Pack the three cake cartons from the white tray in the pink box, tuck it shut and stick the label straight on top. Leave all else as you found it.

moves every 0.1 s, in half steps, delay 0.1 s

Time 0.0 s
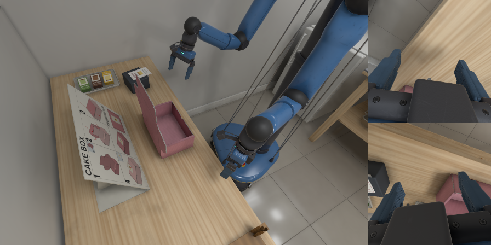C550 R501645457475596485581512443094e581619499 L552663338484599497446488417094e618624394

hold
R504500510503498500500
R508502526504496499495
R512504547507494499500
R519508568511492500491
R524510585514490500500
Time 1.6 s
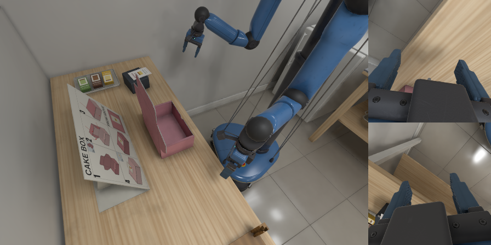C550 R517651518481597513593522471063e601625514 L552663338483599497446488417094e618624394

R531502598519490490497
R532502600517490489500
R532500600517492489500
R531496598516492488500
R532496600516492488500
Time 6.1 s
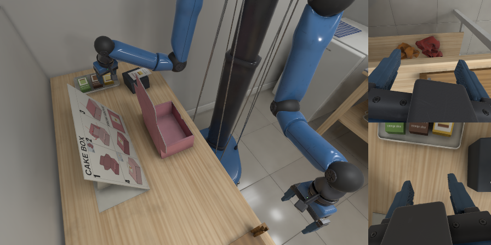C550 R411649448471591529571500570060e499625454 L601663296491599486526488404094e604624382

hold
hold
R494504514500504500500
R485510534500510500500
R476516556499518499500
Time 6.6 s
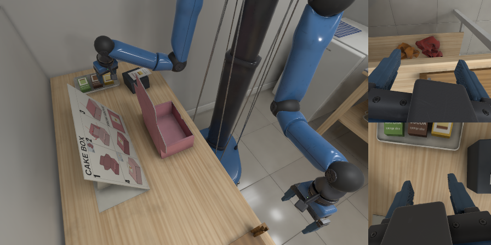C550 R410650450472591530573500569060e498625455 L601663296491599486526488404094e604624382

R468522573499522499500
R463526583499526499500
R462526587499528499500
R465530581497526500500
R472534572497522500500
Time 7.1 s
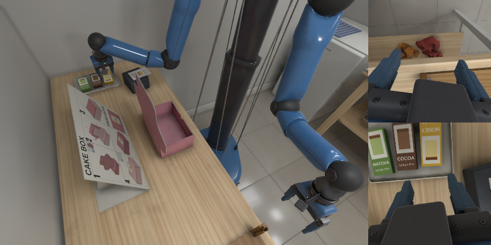C550 R401657471480592534586500550060e490624457 L601663296491599486526488404094e604624382

R481530549499518499500
R488524528499512499500
R496514513
hold
hold
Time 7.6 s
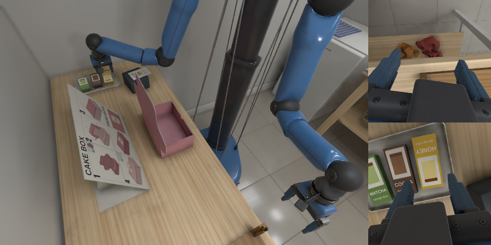C550 R397663480485593534592500540060e484622459 L601663296491599486526488404094e604624382

hold
R494510511
R488522525500500500497
R484534535
R482540539500500503500
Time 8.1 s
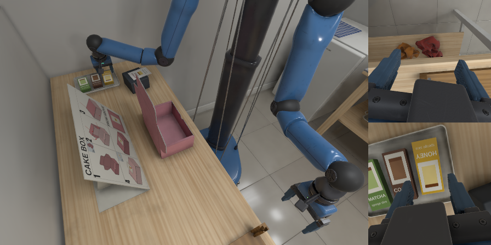C550 R395666484485593534592499540060e484622460 L601663296491599486526488404094e604624382

R487540532
R493534521
R496530513
R496530507
R497526503
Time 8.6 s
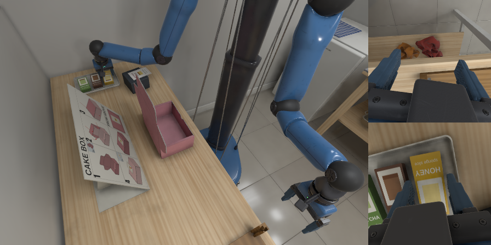C550 R393677490485593534592500540057e481621462 L601663296491599486526488404094e604624382

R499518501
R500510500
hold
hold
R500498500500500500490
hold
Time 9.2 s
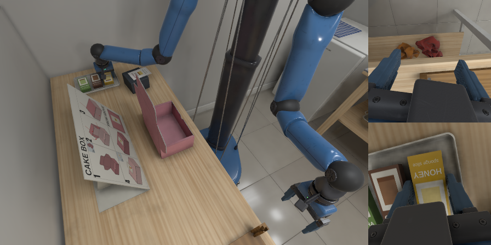C550 R392680491484593534592501540057e481621462 L601663296491599486526488404094e604624382

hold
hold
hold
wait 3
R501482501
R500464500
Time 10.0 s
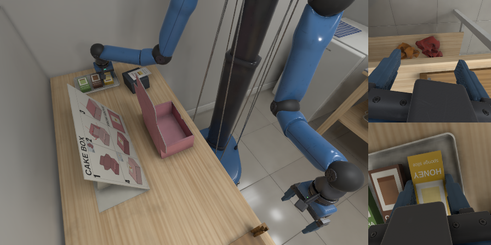C550 R392680491484593534592500540051e481621462 L601663296491599486526488404094e604624382

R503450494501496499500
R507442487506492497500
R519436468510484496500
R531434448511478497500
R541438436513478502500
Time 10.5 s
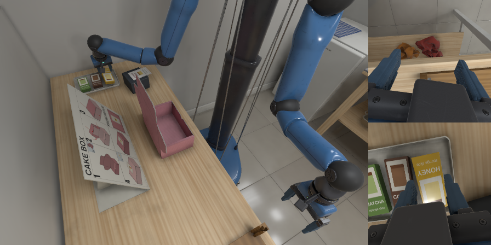C550 R395665485482591537587497548047e483622460 L601663296491599486526488404094e604624382

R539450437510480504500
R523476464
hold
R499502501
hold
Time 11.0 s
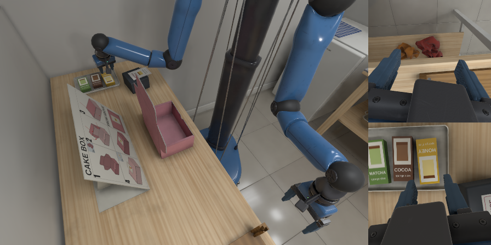C550 R402656475476588540582496558047e493624457 L602663296491599486526488404094e604624382

hold
hold
R500514503497502500504
R496534507493506498510
R490550513487510498500
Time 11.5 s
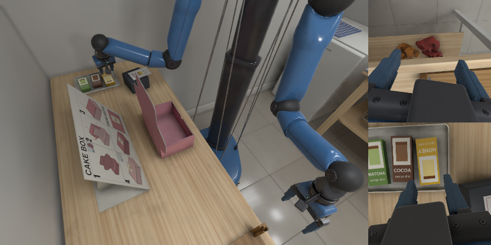C550 R401659476477589539582497556047e492624458 L601663296491599486526488404094e604624382

R484558521484510498500
R478552538490508498500
R472538546496504499500
R478528538497502500500
R487528524
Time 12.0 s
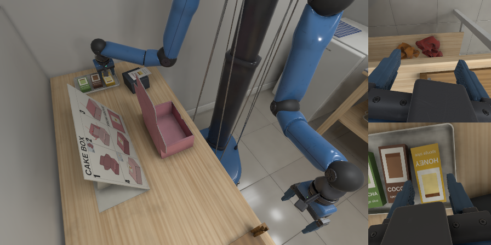C550 R395672485481593533586500551057e487623460 L601663296491599486526488404094e604624382

R493530513
R497530508
R499526504
R499518501
R500510500
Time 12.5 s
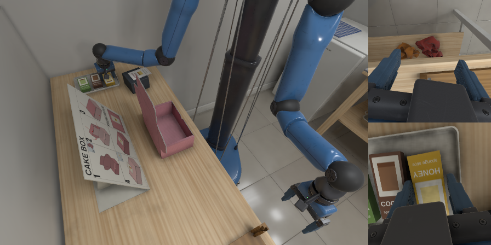C550 R394679487481593532586500551057e484622461 L601663296491599486526488404094e604624382

hold
hold
R500498500500500500487
hold
hold
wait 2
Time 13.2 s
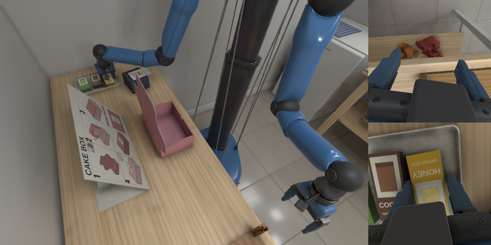C550 R394680487481593532586500551054e484622461 L601663296491599486526488404094e604624382

hold
hold
hold
R500484500
R500466500
R503452497503496500500
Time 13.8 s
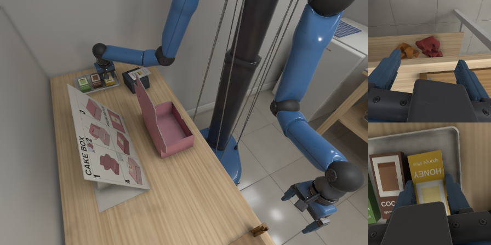C550 R394678487481593532586500551050e484622461 L601663296491599486526488404094e604624382

R509444489504492501500
R520438472507488502500
R532434455510482502500
R542436443511478503500
R546440436510478502500
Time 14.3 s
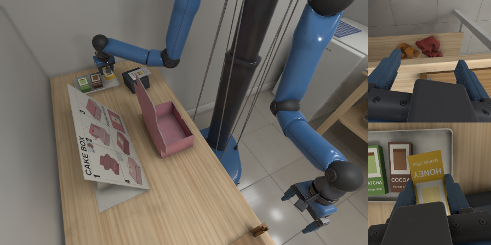C550 R399662480475590535580498560050e490624459 L601663296491599486526488404094e604624382

R549444433511478500500
R549444433513478502500
R551444437516478502500
R552442439517478503500
R556446440518480505500
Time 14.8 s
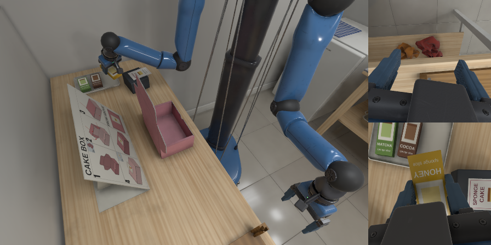C550 R413646462465585540565491575050e504626457 L601663296491599486526488404094e604624382

R563452442518480505500
R572462445515480504500
R577472448514480503500
R583488450511478503500
R587504458507476502500
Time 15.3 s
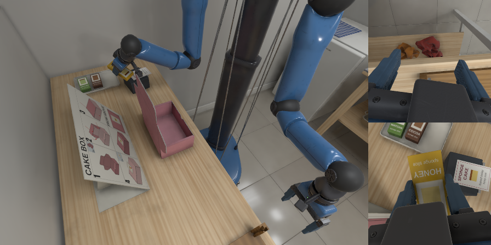C550 R432635447453576544550482585050e516626462 L601663296491599486526488404094e604624382

R590516463503474500500
R591524468500472500500
R590532469497470497500
R584536469494468494500
R577536462493468490500
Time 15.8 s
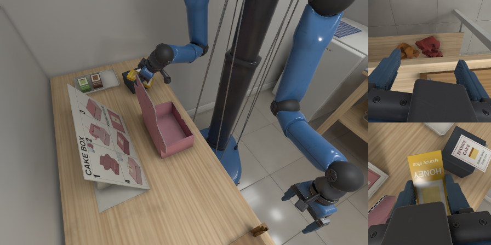C550 R456640437443576531527481595050e525622483 L601663296491599486526488404094e604624382

R570534449490468484500
R562532435489470483500
R558528425488472481500
R555522413490472481500
R554516406492470483500
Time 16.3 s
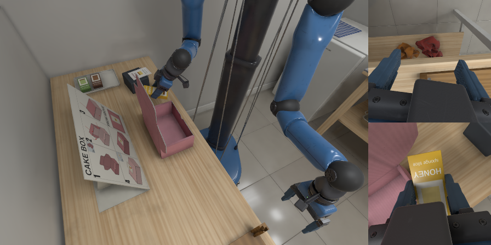C550 R474648421448585508497488599050e517619493 L601663296491599486526488404094e604624382

R550508402492470486500
R545504400492472489500
R544504399494472491500
R540506400496470493500
R534516409496472493500
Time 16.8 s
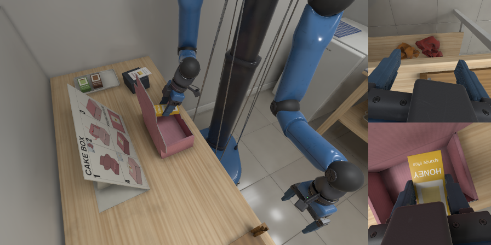C550 R487650395457590491469495595050e511624477 L601663296491599486526488404094e604624382

R525526423497478491500
R516528445499484490500
R509524466499490490500
R503514486
hold
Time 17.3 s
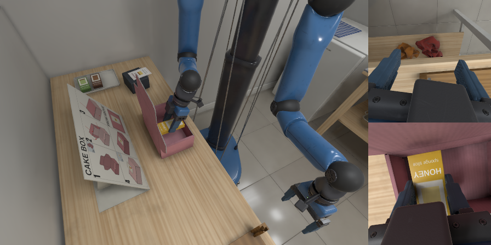C550 R492656379466593483455499589050e511626465 L601663296491599486526488404094e604624382

hold
R500514497497500500500
R500534492494498497500
R502552487490498496500
R502562487489500494500
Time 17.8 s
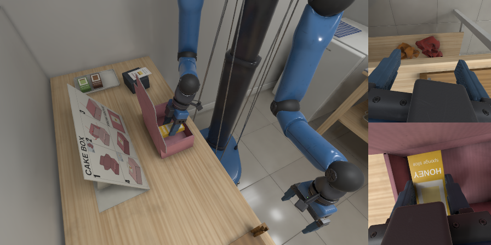C550 R492661377468593480454503589050e511626466 L601663296491599486526488404094e604624382

R502564487489500494500
R503556486490500496500
R503542489494500497500
R503530494496500499500
R503522494
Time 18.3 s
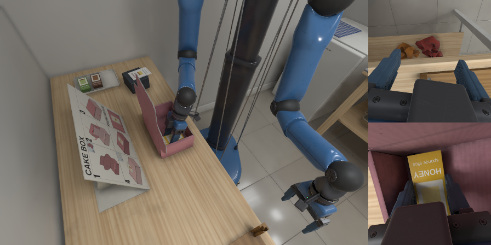C550 R493676374471592473454511588050e511626470 L601663296491599486526488404094e604624382

R504520496
R503512497
R500504500500500500510
R500500500500500500507
hold
hold
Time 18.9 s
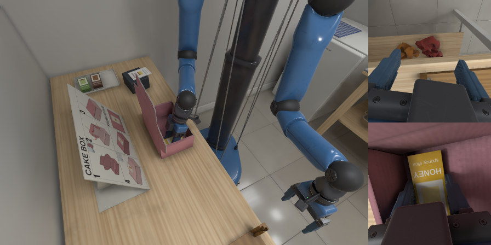C550 R493680373472592473454512588050e511626469 L601663296491599486526488404094e604624382

hold
hold
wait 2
R499484501
R499466501
R500454506504500501500
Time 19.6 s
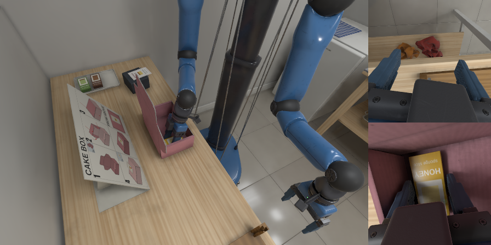C550 R493677373472592473454512588058e511626469 L601663296491599486526488404094e604624382

R503444511508500503500
R505428520511500506500
R507418527514502509500
R498426535511508509500
R485438548507514510500
